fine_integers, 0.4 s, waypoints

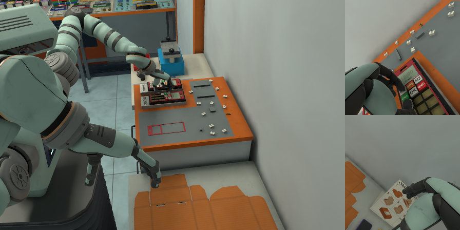R 363 -374 1307, 0 0 -100, 100 0 0, 81, tips 13 -10 103, 18 89 104, 3 90 105. L 412 406 959, 2 -9 -100, -98 -20 0, 9, tips 14 -22 91, 16 -52 92, 5 -36 59. Base. Camera 447 -695 1666, 0 80 -60, 100 -2 -4
36336,-37446,130735,22142,22200,-10,8060,1260,-1034,10330,1784,8898,10428,338,8962,10528,41207,40579,95880,23917,-19458,1101,920,1423,-2234,9071,1565,-5215,9194,531,-3613,5886,0,0,0

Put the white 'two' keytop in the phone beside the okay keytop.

36456,-37516,130684,22151,22210,-9,8060,1258,-1031,10331,1785,8896,10429,337,8960,10529,50340,28289,97313,27986,-13635,930,1106,1431,-2260,9071,1508,-5611,9187,530,-3611,6250,-1,-17,-2
